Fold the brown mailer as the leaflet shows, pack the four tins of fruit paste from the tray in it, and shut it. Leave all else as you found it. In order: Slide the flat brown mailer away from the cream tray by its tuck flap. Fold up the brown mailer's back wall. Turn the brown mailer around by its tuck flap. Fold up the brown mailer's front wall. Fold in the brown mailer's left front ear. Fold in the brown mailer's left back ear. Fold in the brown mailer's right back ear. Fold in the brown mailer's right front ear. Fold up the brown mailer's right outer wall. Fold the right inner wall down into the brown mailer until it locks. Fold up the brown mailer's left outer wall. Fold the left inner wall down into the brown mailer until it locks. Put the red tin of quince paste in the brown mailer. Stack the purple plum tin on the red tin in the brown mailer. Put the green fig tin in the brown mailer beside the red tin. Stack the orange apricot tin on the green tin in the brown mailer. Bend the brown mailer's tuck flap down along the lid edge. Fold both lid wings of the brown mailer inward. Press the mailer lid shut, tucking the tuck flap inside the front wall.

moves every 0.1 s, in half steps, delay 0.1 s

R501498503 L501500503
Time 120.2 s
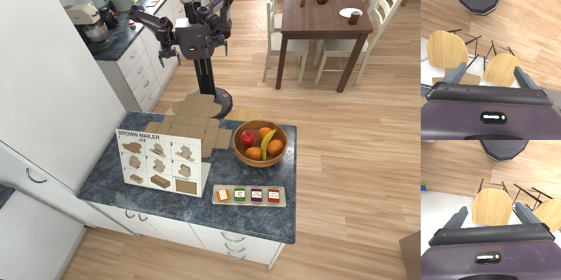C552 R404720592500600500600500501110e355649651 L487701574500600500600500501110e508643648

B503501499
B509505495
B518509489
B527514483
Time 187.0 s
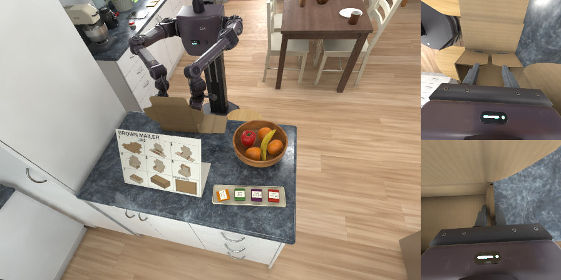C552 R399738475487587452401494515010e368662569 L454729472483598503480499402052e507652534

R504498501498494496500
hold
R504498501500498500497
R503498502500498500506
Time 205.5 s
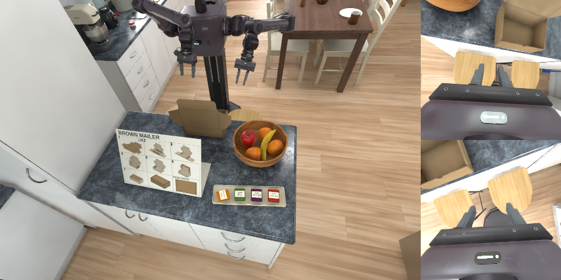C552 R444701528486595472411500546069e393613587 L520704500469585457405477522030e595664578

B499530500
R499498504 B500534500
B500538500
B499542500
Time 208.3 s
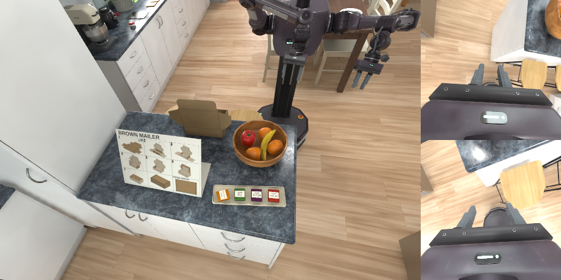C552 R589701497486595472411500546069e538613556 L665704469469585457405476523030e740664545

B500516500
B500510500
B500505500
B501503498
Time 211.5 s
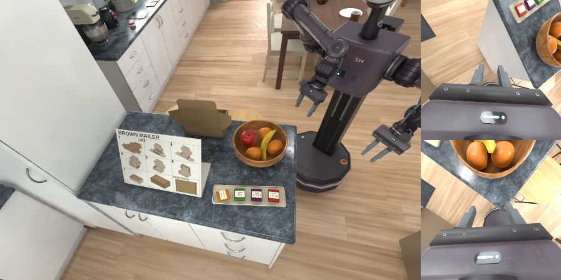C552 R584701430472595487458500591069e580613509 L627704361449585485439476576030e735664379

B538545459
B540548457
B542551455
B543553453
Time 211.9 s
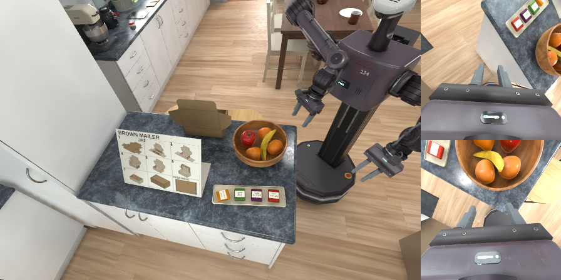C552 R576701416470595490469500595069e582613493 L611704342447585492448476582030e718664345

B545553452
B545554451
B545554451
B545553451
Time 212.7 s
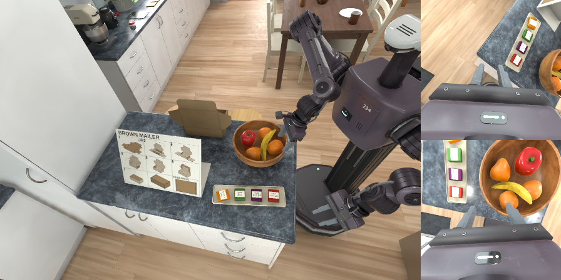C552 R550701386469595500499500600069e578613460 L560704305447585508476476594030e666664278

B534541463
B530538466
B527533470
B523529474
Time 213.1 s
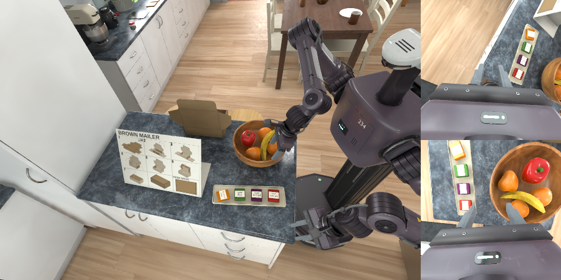C552 R540701379469595503509500600069e575613449 L543704298448585513484476596030e643664258

B519523479
B514518484
B509512490
B505507494
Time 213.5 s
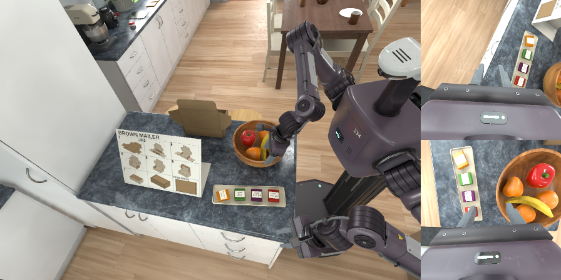C552 R534701376469595504514500599069e573613444 L533704294449585515489476597030e631664250

hold
hold
hold
hold
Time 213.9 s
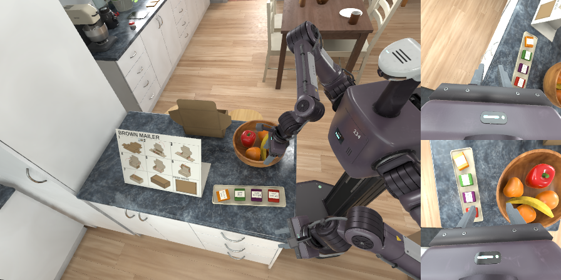C552 R534701376469595504514500599069e572613443 L533704294449585515490476597030e630664249

hold
hold
hold
hold
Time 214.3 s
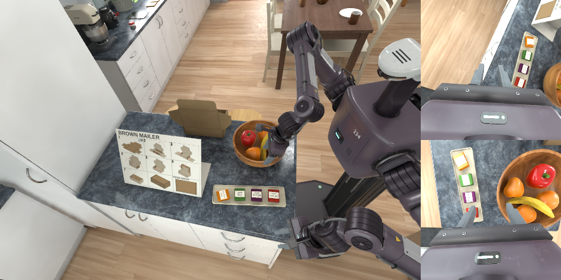C552 R534701376469595504514500599069e572613443 L532704294449585515490476597030e630664249

R508516488498502499506
R510534471499502497500
R513554451499502494500
R518568440498504492500
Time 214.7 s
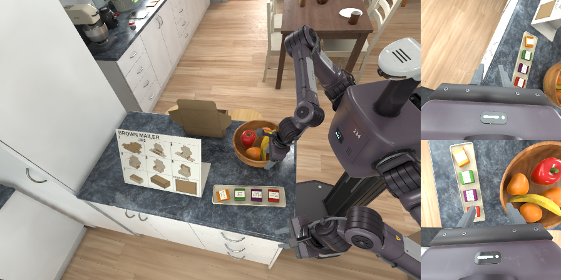C552 R536708369472596504515500599075e568616436 L533704294449585515490476597030e630664249

R521576435498504492500
R521576435498504492500
R520572437497506491500e479544426
R519566443497504493500
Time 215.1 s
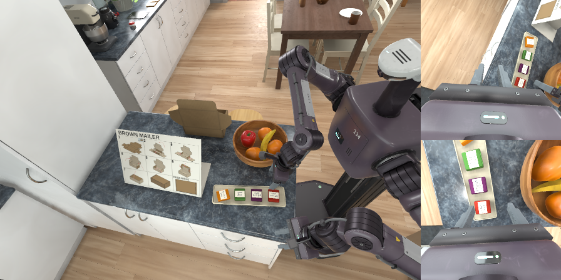C552 R540725355479598505519499598075e562625419 L532704294449585515490476597030e630664249

R514546461498502496500
R509526479
R504510493
R504502501498500499500
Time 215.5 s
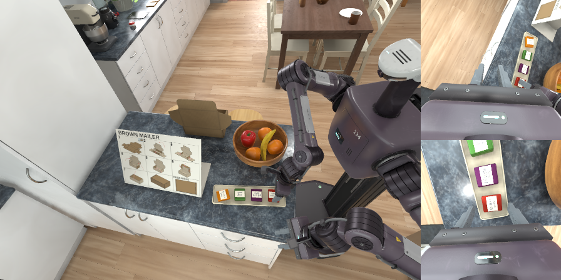C552 R542732348481598504520500598075e561630413 L532704294449585515490476597030e630664249

hold
hold
R502514504500498500500
R503532507500496500500
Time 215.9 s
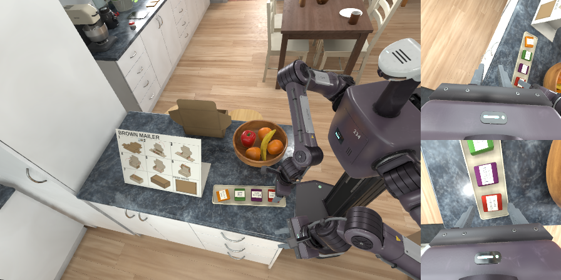C552 R542733348481598504520500598075e560631413 L533704294449585515490476597030e630664249

R503546507500494500500
R503548507500494500493
R502536504
R502518504
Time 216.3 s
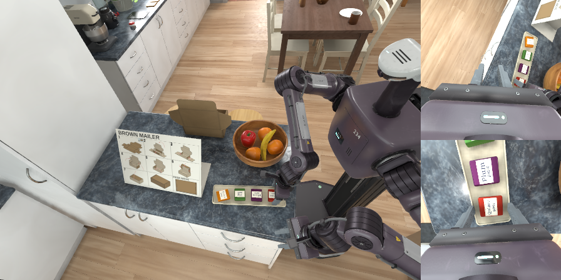C552 R542743349482598503517500599075e558636411 L532704294449585515490476597030e630664249

R502506504
R503500502499500502493
R502498501
R501498503500500500493
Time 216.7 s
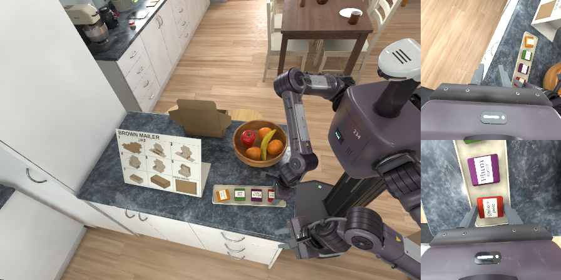C552 R542744349481598503517500599061e558636411 L533704294449585515490476597030e630664249

R501498503
R502498501500500500493
R502496501
R503482502
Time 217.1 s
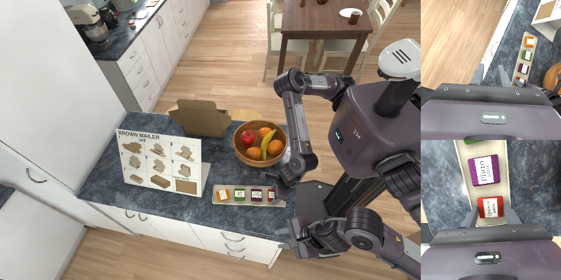C552 R542744349481598503517500599057e558636411 L532704294449585515490476597030e630664249

R499462504
R489440512
R480422520501502503500e519456525
R467416531501502506500
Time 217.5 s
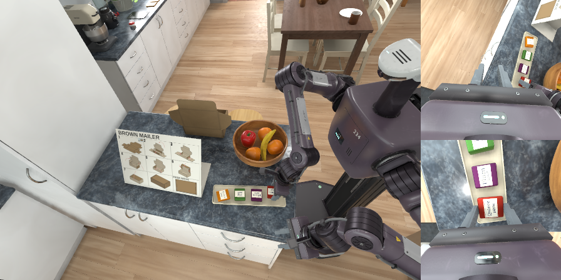C552 R540732351480598503517500599057e560629416 L532704294449585515490476597030e630664249

R457420539501502506500
R452434554502502508500
R447448568502500511500
R448462578502500511500
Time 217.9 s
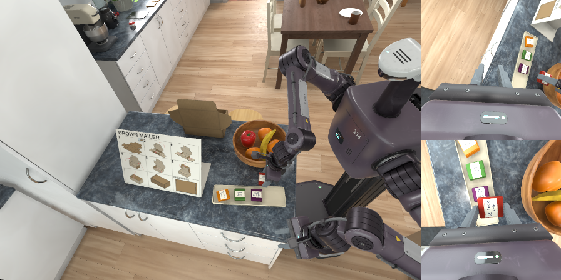C552 R529717362474597504518500598057e564621427 L532704294449585515490476597030e630664249

R448468586504502512500e514480555
R448470586503502514500e516482552
R448470586503502514500e515486553
R454472587503502514500e516490556
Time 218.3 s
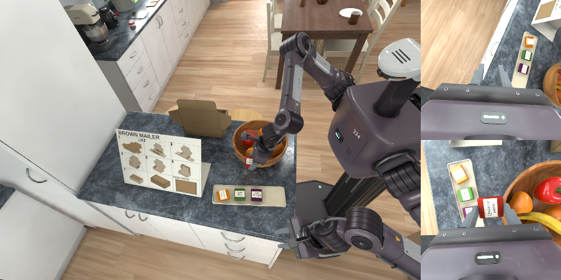C552 R516711380465594507519500598057e567617440 L533704294449585515490476597030e630664249

R462476590502502511500e518494560
R485484595e521496569
R506492600501502503500e523502580
R519496601e522522594
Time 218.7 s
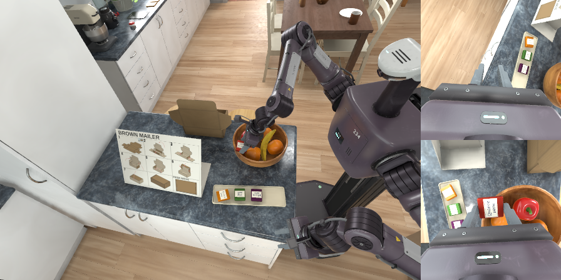C552 R512707400460592508520500598057e572616457 L532704294449585515490476597030e630664249

R525496603502502501500e527530597
R524498605e538526590
R522498604500502500500e547524584 L502498501
R524498602500502500500e550536584
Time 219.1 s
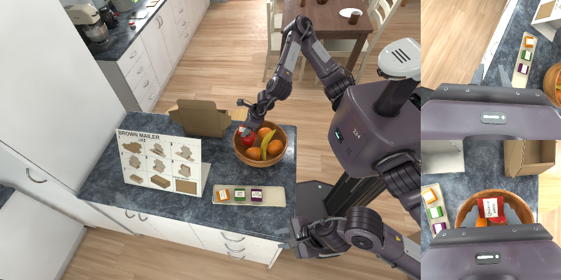C552 R516707423460591508521500598057e581623478 L532704294449585515490476597030e630664249

R521498603e546558586
R511504603500502500500e545568578
R497510602e536572565
R478516591501502496500e517562543
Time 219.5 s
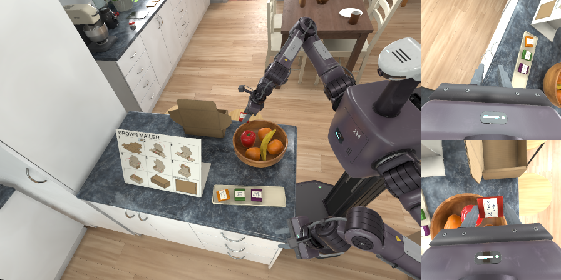C552 R518708445460591508522501598057e591637497 L533704294449585515490476597030e630664249

R465524578499502490500
R463522552499502490500
R468514529500502493500
R483506511
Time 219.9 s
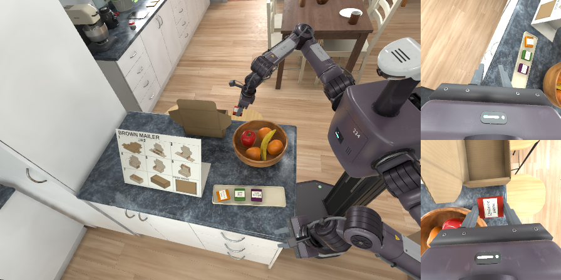C552 R510713458467594508523500597057e590642498 L532704294449585515490476597030e630664249

hold
hold
hold
R502498501498500499500
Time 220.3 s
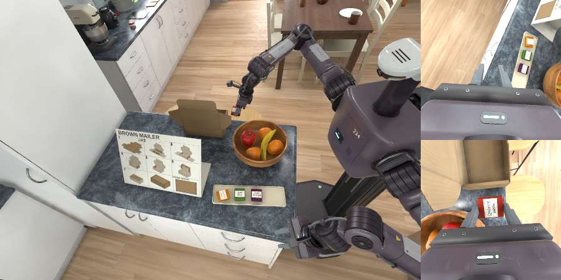C552 R509713458467594508523500597057e589642498 L533704294449585515490476597030e630664249

hold
R492502502
R472510506499500494500
R447518511498500489500
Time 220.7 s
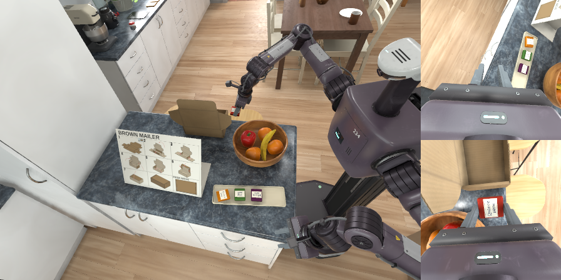C552 R506714459469595507523500597057e587641496 L533704294449585515490476597030e630664249

R422526513497500486500
R411532515497500486500e417502440
R410536517496498488500e415518436
R421550517497498493500e426536446
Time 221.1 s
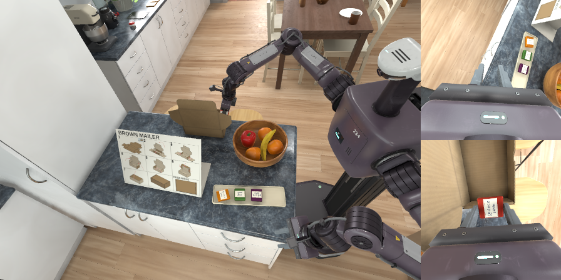C552 R487722461480598505523500597057e570641484 L532704294449585515490476597030e630664249

R442564515498500499500e442548461
R466576511e458554480
R486576507e471552490
R498564503e482546498
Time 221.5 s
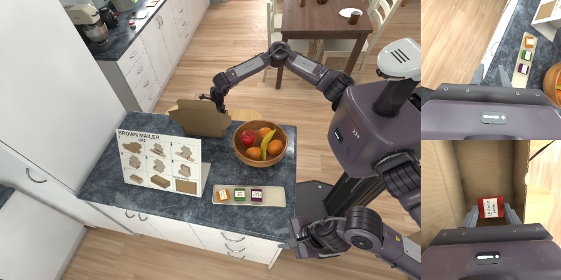C552 R478738463482598504523500597057e561651479 L532704294449585515490476597030e630664249

R502540501e488536499
R502518501500500500515
R502506501
hold
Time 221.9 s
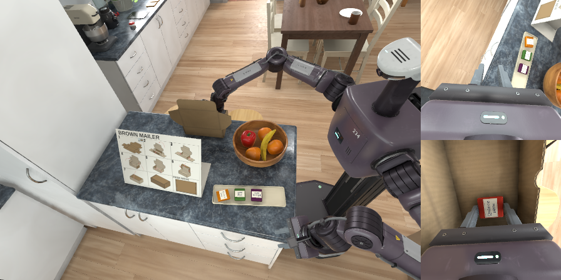C552 R477744464482598505523500597057e560656479 L532704294449585515490476597030e630664249

hold
hold
hold
hold
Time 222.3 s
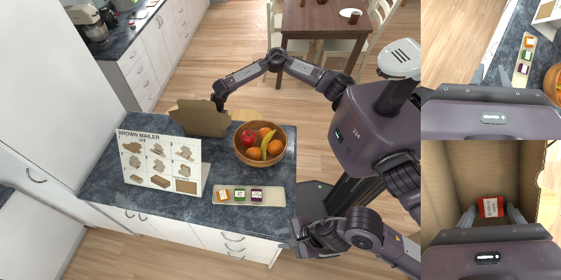C552 R477744464482598504523500597072e560656479 L532704294449585515490476597030e630664249

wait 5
R504498498
hold
hold
hold
R502476501
R504450501
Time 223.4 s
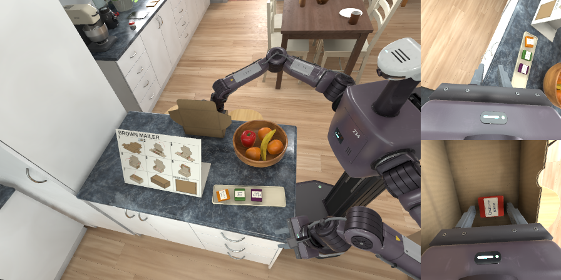C552 R478743463482598505523500597072e560655479 L532704294449585515490476597030e630664249

R513426499
R525414495
R547420490501500503500
R572434490501498506500
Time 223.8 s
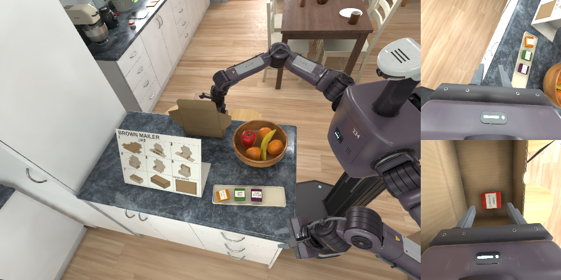C552 R481727463481598504523500597072e566649484 L532704294449585515490476597030e630664249

R587450488502498508500e568488557
R594460488504498512500e574488554
R595462479503498517500e574500551
R589460468504498519500e563510542
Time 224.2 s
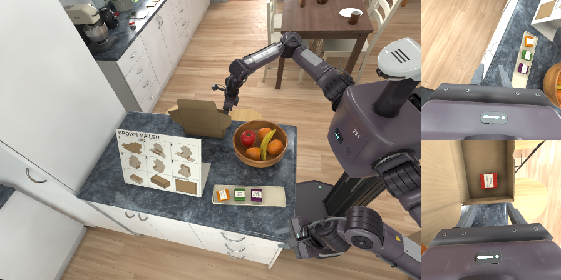C552 R500716460472596506521500598072e583647497 L533704294449585515490476597030e630664249

R578462455505498518500e544502524
R565468442503498514500e522482503
R542476422502498508500e491454477
R520484405e465428451
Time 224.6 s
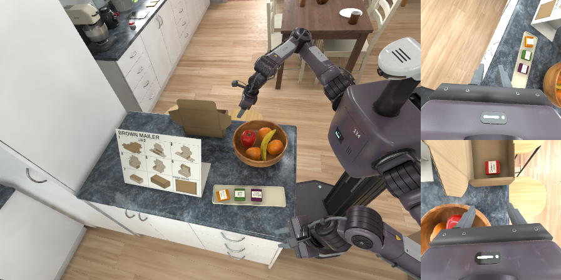C552 R515708449460591508520500598072e589644499 L533704294449585515490476597030e630664249

R503492398501498498500e448430434
R489496397498496499500e442442425
R482498397e447442414
R483500400500498500500e448448408
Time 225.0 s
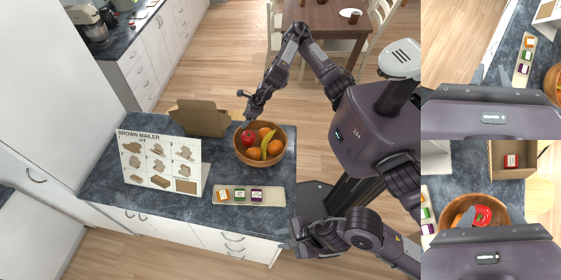C552 R515707427460591507518500598072e577629482 L532704294449585515490476597030e630664249

R483500400500498500500e448466408
R481500399e450480409
R480500400498498499500e454488410
R484502401498496499500e460494409
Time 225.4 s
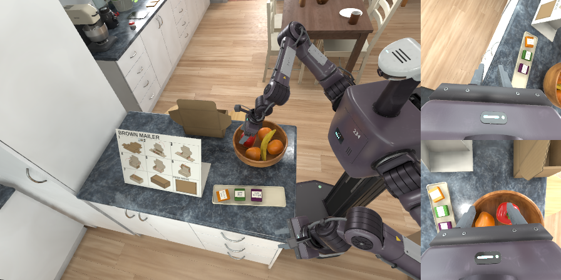C552 R511707404460591507517500599072e567623461 L533704294449585515490476597030e630664249

R496510404498496496500e465502412
R508518405497498493504e468510414
R519526407498498489500e472516416
R525530408497498486500e476520417
